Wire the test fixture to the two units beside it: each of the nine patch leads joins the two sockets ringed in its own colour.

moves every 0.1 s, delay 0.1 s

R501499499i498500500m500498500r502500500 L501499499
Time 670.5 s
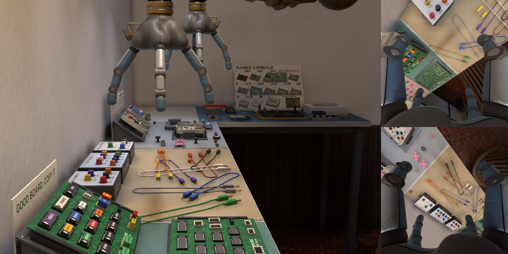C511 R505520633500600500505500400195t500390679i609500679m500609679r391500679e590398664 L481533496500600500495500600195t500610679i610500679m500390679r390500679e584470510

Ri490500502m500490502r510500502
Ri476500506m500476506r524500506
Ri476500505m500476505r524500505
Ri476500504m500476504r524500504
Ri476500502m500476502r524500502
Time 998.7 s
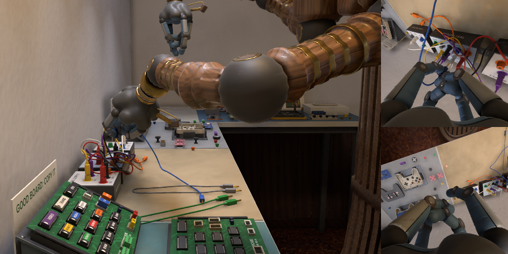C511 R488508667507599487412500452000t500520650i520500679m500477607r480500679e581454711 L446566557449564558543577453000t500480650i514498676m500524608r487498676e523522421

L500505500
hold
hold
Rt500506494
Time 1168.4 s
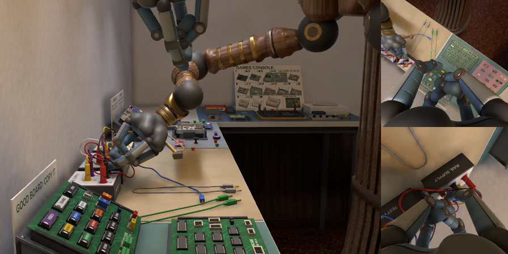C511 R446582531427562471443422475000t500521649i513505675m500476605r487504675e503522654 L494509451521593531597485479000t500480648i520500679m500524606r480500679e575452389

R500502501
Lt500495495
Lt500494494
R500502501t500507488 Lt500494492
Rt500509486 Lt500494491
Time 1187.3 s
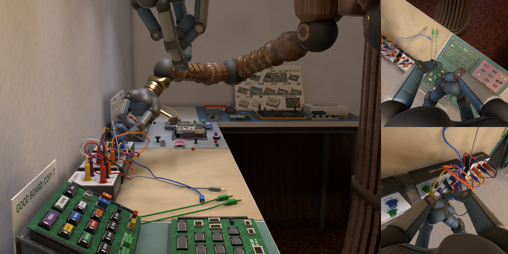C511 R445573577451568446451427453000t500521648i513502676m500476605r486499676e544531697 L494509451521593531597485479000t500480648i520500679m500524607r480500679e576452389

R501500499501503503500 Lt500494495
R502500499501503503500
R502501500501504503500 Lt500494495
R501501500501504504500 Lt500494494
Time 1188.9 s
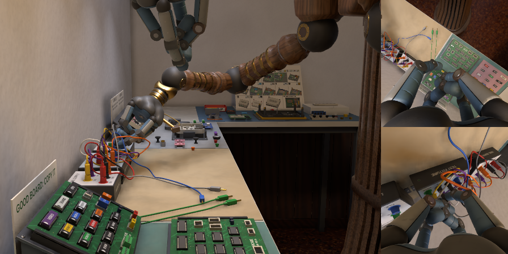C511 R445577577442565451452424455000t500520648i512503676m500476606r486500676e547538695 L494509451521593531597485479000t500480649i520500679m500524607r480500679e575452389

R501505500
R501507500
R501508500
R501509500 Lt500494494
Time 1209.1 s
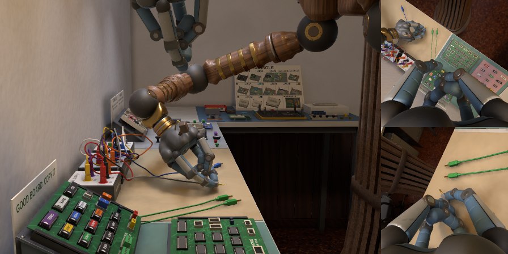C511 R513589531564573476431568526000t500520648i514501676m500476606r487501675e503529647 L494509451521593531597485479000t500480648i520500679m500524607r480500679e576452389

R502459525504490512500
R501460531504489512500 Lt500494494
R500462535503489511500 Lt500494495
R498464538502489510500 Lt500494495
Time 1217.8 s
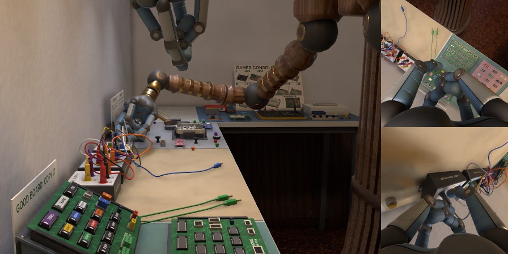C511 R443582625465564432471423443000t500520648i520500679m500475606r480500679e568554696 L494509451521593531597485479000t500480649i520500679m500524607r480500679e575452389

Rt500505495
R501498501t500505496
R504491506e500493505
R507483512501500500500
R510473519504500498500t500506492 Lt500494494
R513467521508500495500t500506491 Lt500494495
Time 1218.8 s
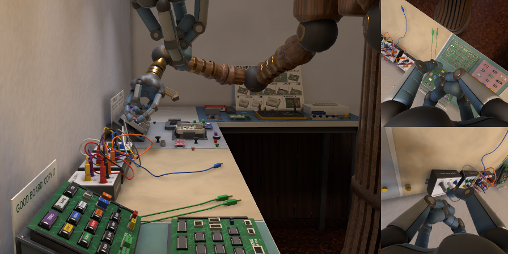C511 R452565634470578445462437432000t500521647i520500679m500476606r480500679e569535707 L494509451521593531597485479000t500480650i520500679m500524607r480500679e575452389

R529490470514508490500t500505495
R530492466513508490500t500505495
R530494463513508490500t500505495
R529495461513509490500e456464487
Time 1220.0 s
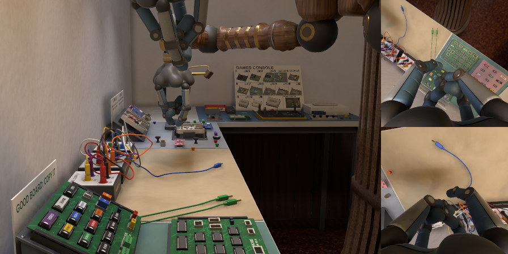C511 R489562582507600506421509439000t500520648i520500679m500475606r480500679e511498675 L494509451521593531597485479000t500480649i520500679m500524607r480500679e575452389

R518507453507507488500t500505495e464479442
R518507453506507489500e470492443
R517509453506507489500t500506492e475506445 Lt500494494
R516511454506507489500t500506491 Lt500494495
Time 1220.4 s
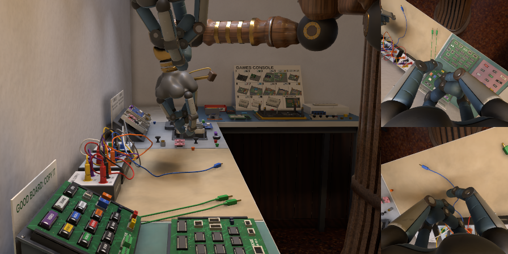C511 R497565561525595516418530451000t500520649i520500679m500476606r480500679e497493649 L494509451521593531597485479000t500480648i520500679m500525607r480500679e576452389

R515512454505507489500t500506492
R515513454505507489500 Lt500494494
R513515454504507490500e491519447
R512517454504506490500t500505494e495521449 Lt500494492
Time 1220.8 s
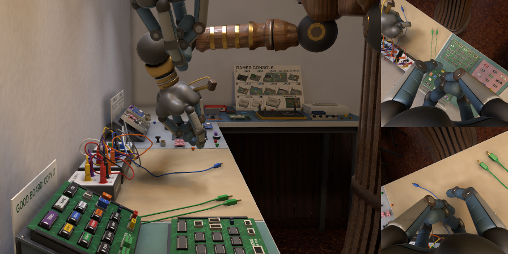C511 R503570542541589521420546462000t500521647i520500679m500476606r480500679e492499631 L494509451521593531597485479000t500480650i520500679m500524607r480500679e576452389

R511520455503505490500t500505495e498523448 Lt500494491
R510522457503505491500t500505495e501523449
R509525460502505492500t500505496e504524453
R508526463501504494500 Lt500494494
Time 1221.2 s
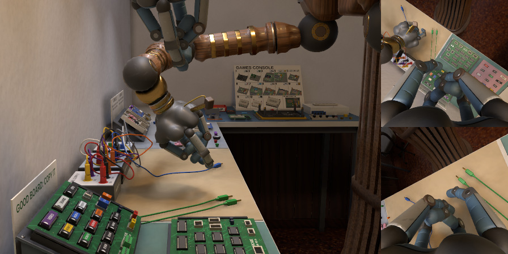C511 R508578522557579522426561472000t500520649i520500679m500475606r480500679e491509607 L494509451521593531597485479000t500480648i520500679m500524607r480500679e576452389

R506524472501503496500t500506492
R504520482 Lt500494495
R501513491499501500500 Lt500494495
R500505497
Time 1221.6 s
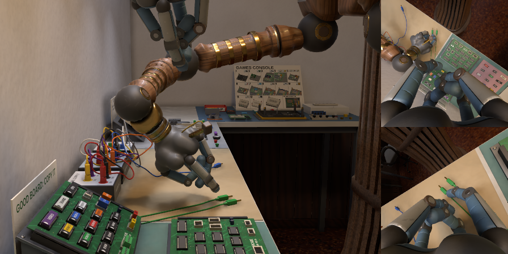C511 R510590508564574522430567477000t500520648i520500679m500476606r480500679e494518591 L494509451521593531597485479000t500480650i520500679m500524607r480500679e576452389

hold
Rt500505494 Lt500494491
Rt500505495 Lt500494491
Rt500505495
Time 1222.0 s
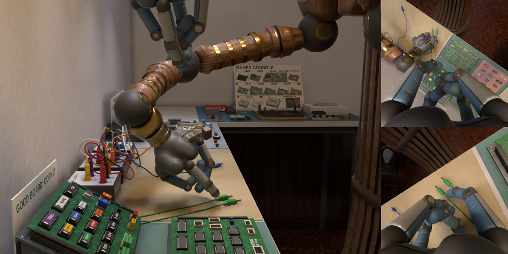C511 R510590507564574521430567477000t500520648i520500679m500475606r480500679e494518591 L494509451521593531597485479000t500480650i520500679m500524607r480500679e576452389

Rt500505495
hold
R501499502t500506492 Lt500494494
R501499503 Lt500494495
Rt500506492
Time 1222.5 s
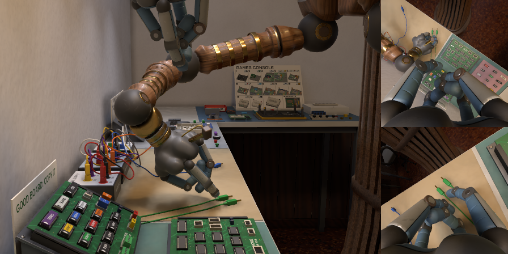C511 R510590507564574521429567477000t500520648i520500679m500476606r480500679e494518592 L494509451521593531597485479000t500480649i520500679m500525607r480500679e576452389

Lt500494494
hold
Rt500506494 Lt500494491
R502502502500500499500t500505495
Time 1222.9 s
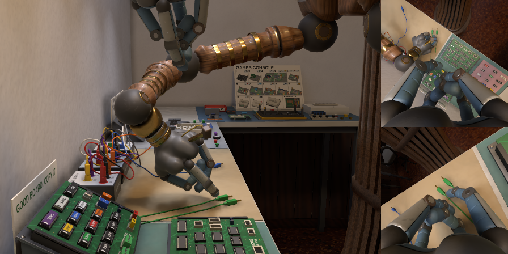C511 R510590508564574521429567477000t500521648i520500679m500475606r480500679e494518592 L494509451521593531597485479000t500480650i520500679m500524607r480500679e576452389

R504505505501501496500t500505495
R506507507502502494500t500505495
R506508508502502493500
R507508507501501495500t500506492 Lt500494494
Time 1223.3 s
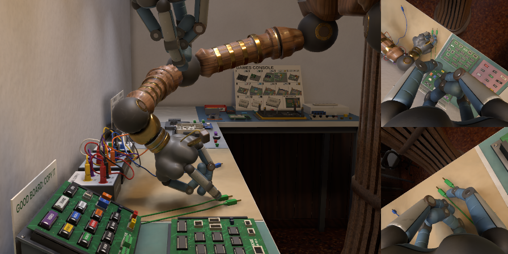C511 R512593510570568521435573480000t500520649i520500679m500476606r480500679e495523593 L494509451521593531597485479000t500480648i520500679m500524607r480500679e576452389

R508508506e501505500 Lt500494495
R509505506t500506492
R510502507 Lt500494494
R508501506500500500500
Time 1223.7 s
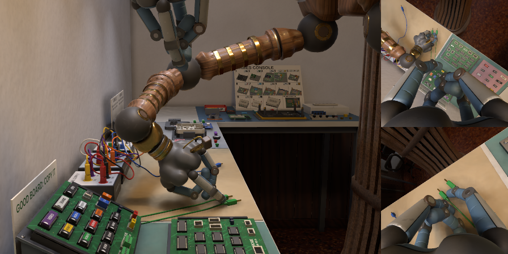C511 R516596512571567521436574480000t500521648i520500678m500476606r480500679e495525595 L494509451521593531597485479000t500480650i520500679m500524607r480500679e576452389

Rt500505494 Lt500494491
R502500501t500505495i500500501r500500501
Rt500505495
Rt500505496i501500502r500501502 Lt500494493
Rt500506495
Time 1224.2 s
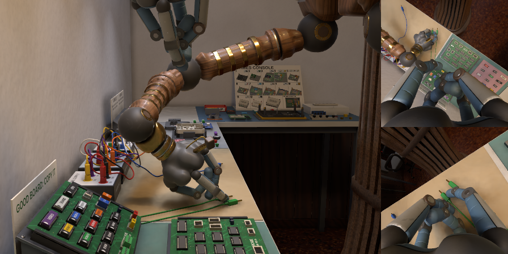C511 R516596513571567521436574481000t500520649i519500679m500475606r480499679e495525596 L494509451521593531597485479000t500480648i520500679m500524607r480500679e576452389

Rt500506492i503501502r500502501 Lt500494494
Rt500506491i481501489r519501489 Lt500494495
Ri480501488r520501488
Lt500494494
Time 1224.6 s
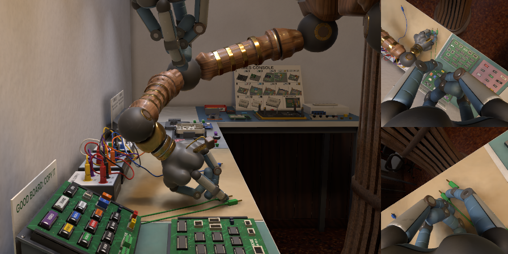C511 R517596513571567521436574481000t500521647i514500677m500476606r487500677e495525596 L494509451521593531597485479000t500480651i520500679m500524607r480500679e576452389

hold
Rt500505495 Lt500494491
hold
Rt500505496
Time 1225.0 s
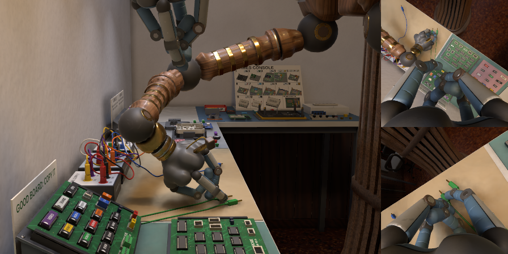C511 R517596513571567521436574481000t500520648i514500677m500475606r487500676e495525596 L494509451521593531597485479000t500480649i520500679m500524607r480500679e576452389

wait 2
Lt500494494
Lt500494495
hold
Lt500494494
R501495502500500502500
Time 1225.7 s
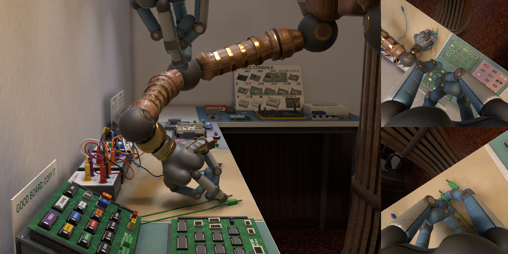C511 R517596513571567521436574481000t500520649i514500677m500476606r487500676e495525596 L494509451521593531597485479000t500480650i520500679m500524607r480500679e576452389

R502487505499500505500 Lt500494491
R502477511497499509500
R500467519495498512500e491471530
R497463527495498514500e491463535 Lt500494493
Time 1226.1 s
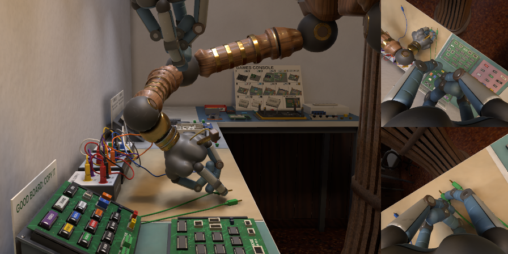C511 R517589516564575520429567478000t500520650i514500677m500475606r487500676e492517605 L494509451521593531597485479000t500480648i520500679m500524607r480500679e576452389

R493463534495497514500
R490466538495496513500 Lt500494494
R488469540496496512500 Lt500494495
R486472542496495512500e505473545
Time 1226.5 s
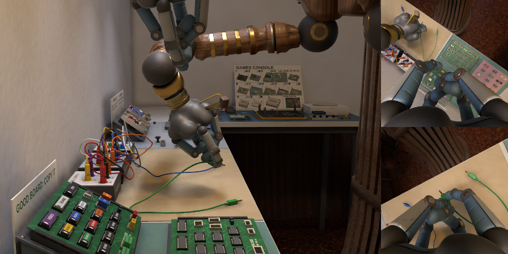C511 R512574531545588516418547469000t500520650i514501676m500476606r487500676e491502626 L494509451521593531597485479000t500480649i520500679m500524607r480500679e576452389

R484475543495494512500e508472546 Lt500494494
R483477543495494512500
R481478543495494512500 Lt500494491
R479479543494493513500
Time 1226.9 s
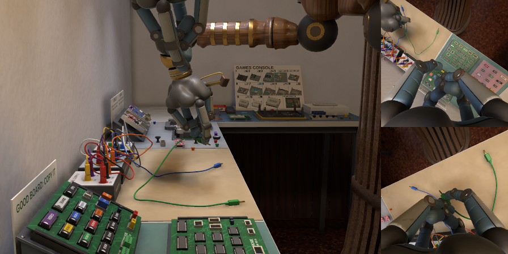C511 R505565547528595512413531460000t500520650i514501676m500476606r487500676e495493642 L494509451521593531597485479000t500480650i520500679m500524607r480500679e576452389

R479482543493492513500e523487550
R478484543493492513500e528488553
R476485542492492514500
R475487541491492514500 Lt500494494
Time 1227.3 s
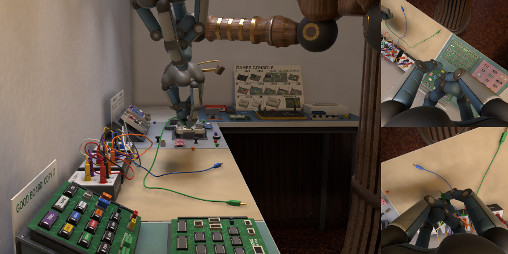C511 R495557566507600504415508448000t500520650i513501676m500476606r487500676e506487666 L494509451521593531597485479000t500480648i520500679m500524607r480500679e576452389

R475488540491492513500 Lt500494495
R474490537491492513500e541513547
R473492533490491513500e541517541 Lt500494494
R473495528489491513500e541524536 Le496500501
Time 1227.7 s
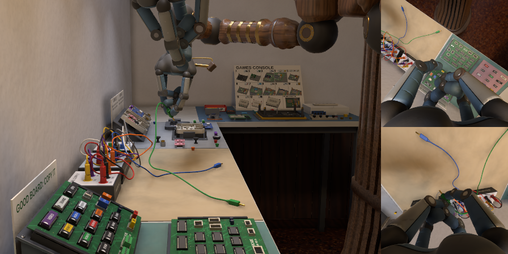C511 R481551584485598487425480437000t500520650i513501676m500476606r487500676e529492693 L494509451521593531597485479000t500480650i520500679m500524607r480500679e576452389

R472497523489492513500e537530528 Lt500494491
R471499518488492513500e533535520
R471502511487492512500e529538515
R470505505487492511500 Lt500494493
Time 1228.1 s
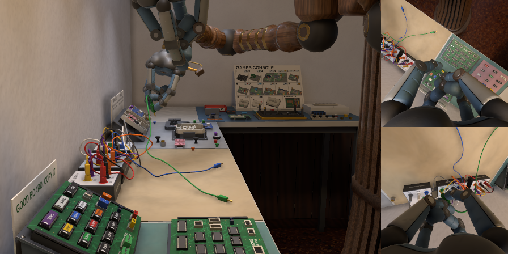C511 R467550593470590467439456434000t500520650i513500676m500475606r487500676e544507704 L494509451521593531597485479000t500480648i520500679m500524607r480500679e576452389

R469508500487492511500
R468513494487493511500 Lt500494494
R468519488486493510500 Lt500494495
R472526485488494508500e502544485
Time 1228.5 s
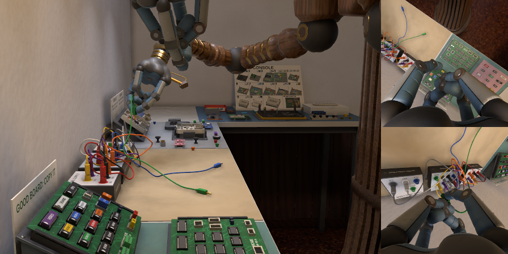C511 R452554591462576447456435438000t500520649i513501676m500476606r487500676e549527702 L494509451521593531597485479000t500480649i520500679m500524607r480500679e576452389

R481535484492496506500e500536485 Lt500494494
R490536487495498503500
R497531493 Lt500494491
R500520497499500501500
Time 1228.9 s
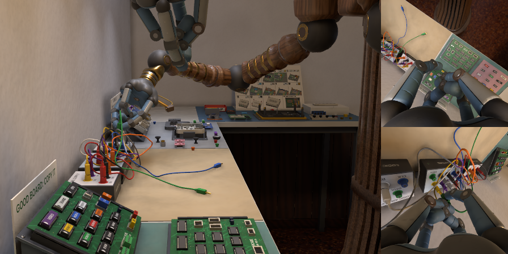C511 R444568586461567437464425444000t500520650i513501676m500476606r487500676e551540697 L494509451521593531597485479000t500480650i520500679m500524607r480500679e576452389

R501509499
hold
hold
R501500500 Lt500494494
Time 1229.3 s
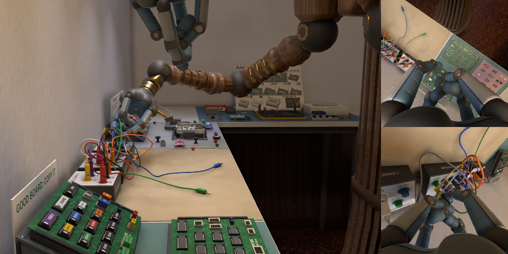C511 R444572585460566436465425444000t500520650i513501676m500476606r487500676e552542696 L494509451521593531597485479000t500480648i520500679m500524607r480500679e576452389

Lt500494495
hold
Lt500494494
hold
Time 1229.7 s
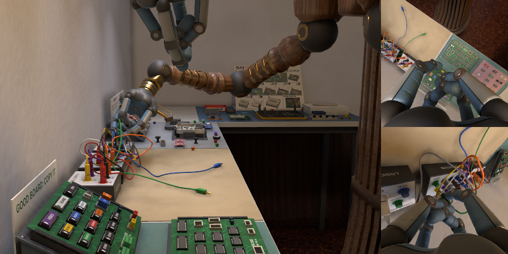C511 R444572585460566436465425444000t500520650i513501676m500476606r487500676e551542696 L494509451521593531597485479000t500480650i520500679m500524607r480500679e576452389

R501499499 Lt500494491
hold
hold
Lt500494493
hold
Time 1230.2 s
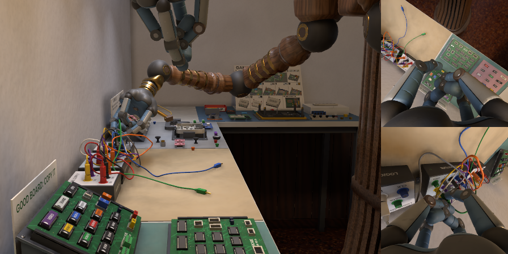C511 R444572585460566436465425444000t500520650i513500676m500476606r487500676e551542696 L494509451521593531597485479000t500480648i520500679m500524607r480500679e576452389

Lt500494494
R501500501500499498500 Lt500494495
R501501501500497497500
R501501501499496497500 Lt500494494
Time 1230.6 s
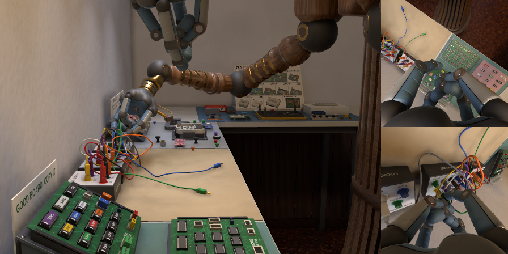C511 R444573585462567436464426443000t500520650i513501676m500476606r487500676e550541696 L494509451521593531597485479000t500480650i520500679m500524607r480500679e576452389

R500500501499496497500
R500500501500497497500 Lt500494491
R500500501500497497500
R501501501499497497500
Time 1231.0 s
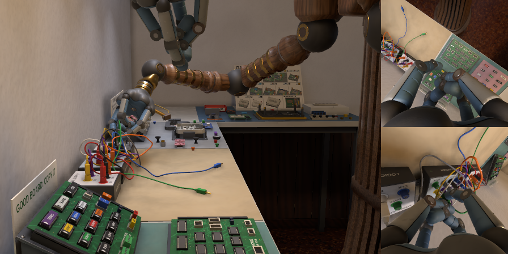C511 R444573585469568434464427442000t500520650i513501676m500476606r487500676e548540695 L494509451521593531597485479000t500480649i520500679m500524607r480500679e576452389

R501501501499497497500
R500503501500498498500e494497498
R501505501500499499500e496499498 Lt500494494
R501505500e499502498 Lt500494495
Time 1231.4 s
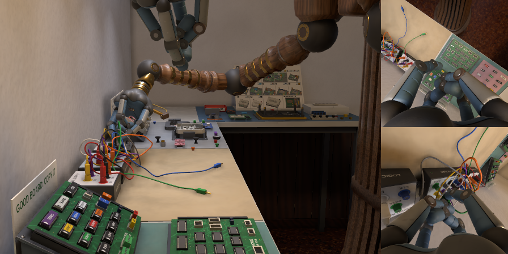C511 R444575585474569432463428441000t500520650i513501676m500476606r487500676e546539694 L494509451521593531597485479000t500480648i520500679m500524607r480500679e576452389

R500503500
R501503500 Lt500494494
R501503500
Lt500494491
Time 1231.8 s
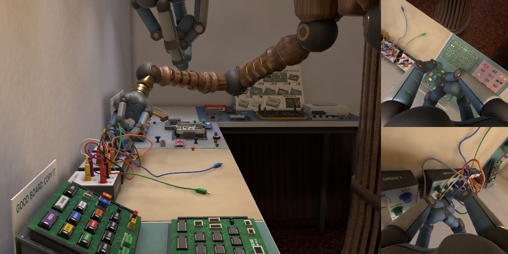C511 R444576585474568432463428441000t500520650i513501676m500476606r487501676e547540694 L494509451521593531597485479000t500480650i520500679m500524607r480500679e576452389

R501501500
hold
Lt500494493
hold
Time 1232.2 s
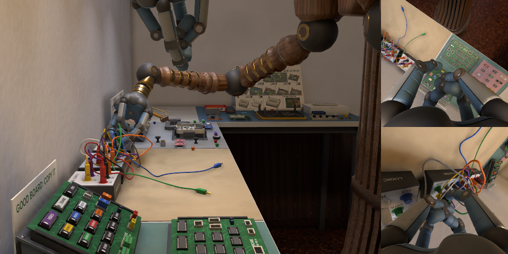C511 R444577585474568432463428441000t500520650i513502676m500476606r487501676e547540694 L494509451521593531597485479000t500480648i520500679m500524607r480500679e576452389

R501502500 Lt500494494
R501504500 Lt500494495
R501504500
R501504499 Lt500494494
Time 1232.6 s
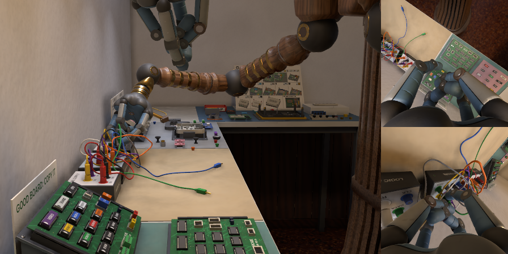C511 R444577586474568432463428441000t500520649i513503676m500476606r487502676e547541694 L494509451521593531597485479000t500480650i520500679m500524607r480500679e575452389

R501504499
Lt500494491
hold
hold
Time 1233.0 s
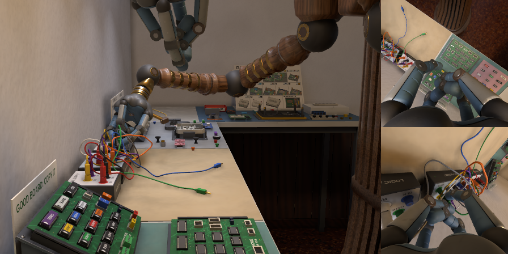C511 R444578586474568432463428441000t500520650i513502676m500476606r487502676e547541694 L494509451521593531597485479000t500480649i520500679m500524607r480500679e575452389

hold
Ri507500500r493500500
Rt500506492i510500501r490500501 Lt500494494
Rt500506491i510500500r490500500 Lt500494495
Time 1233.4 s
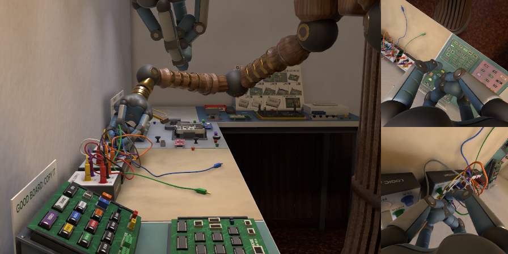C511 R444578585474569432463428441000t500520649i517502676m500476606r484502675e547541694 L494509451521593531597485479000t500480649i520500679m500525607r480500679e576452389

Ri510500501r490499500
Rt500506493i501499501r496499501 Lt500494494
Ri498498502r500498503
Rt500505494i495498501r505499501 Lt500494491
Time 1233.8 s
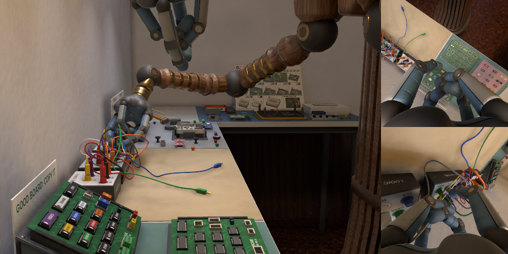C511 R444578585474569432463428441000t500521648i524502677m500476606r477501677e547541694 L494509451521593531597485479000t500480650i520500679m500524607r480500679e576452389

Rt500505495i496499501r504499502
Ri498499501r502499501
Rt500505496 Lt500494493
Rt500506494
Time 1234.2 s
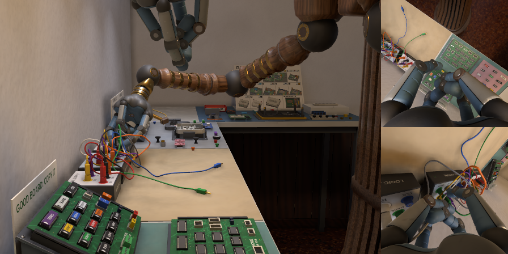C511 R444578585474569432463428441000t500520650i520500679m500475606r480501678e547541694 L494509451521593531597485479000t500480648i520500679m500524607r480500679e576452389

Rt500506494 Lt500494494
Rt500506492 Lt500494495
R501498500t500506491
R501493499504500499500 Lt500494494
R500488498508501498500
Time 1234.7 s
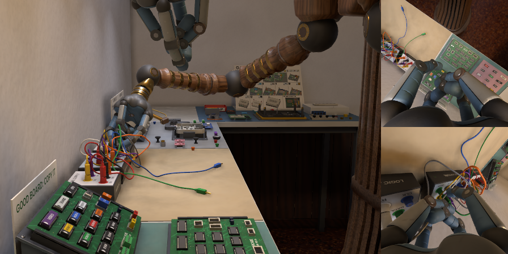C511 R444578585474569432463428441000t500521648i520500679m500476606r480500679e545539694 L494509451521593531597485479000t500480651i520500679m500524607r480500679e576452389

R500488497512501497500 Lt500494491
R500490496515502496500t500505494e469460495
R499492495516502496500t500505495e467458491
R499493495515501497500t500505495e468462487
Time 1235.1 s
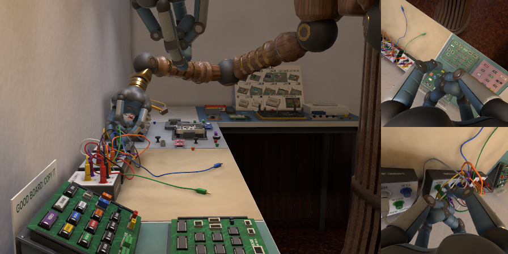C511 R443574584477582448458443429000t500520648i520500679m500475606r480500679e534523692 L494509451521593531597485479000t500480648i520500679m500524607r480500679e576452389

R500495496513500498500t500506495
R500496498510500498500 Lt500494494
R500498499505500499500t500506492 Lt500494495
R501499500t500506491
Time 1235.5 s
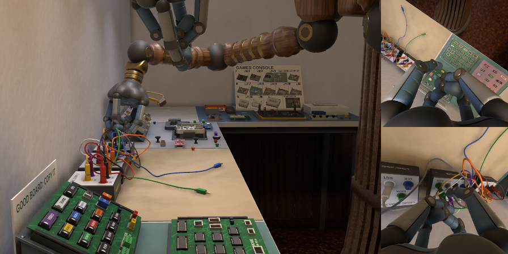C511 R443572583480591463456458421000t500520650i520500679m500476606r480500679e526513688 L494509451521593531597485479000t500480649i520500679m500525607r480500679e576452389

Lt500494494
hold
Rt500506494 Lt500494491
hold
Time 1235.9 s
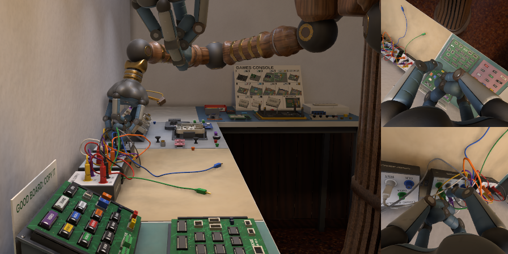C511 R443572583480591463456458421000t500521648i520500679m500476606r480500679e526513688 L494509451521593531597485479000t500480649i520500679m500524607r480500679e576452389

R501499501t500505495
R504498505t500505495 Lt500494493
R506497510t500505495
R507496512 Lt500494494
R507495511t500506492 Lt500494495
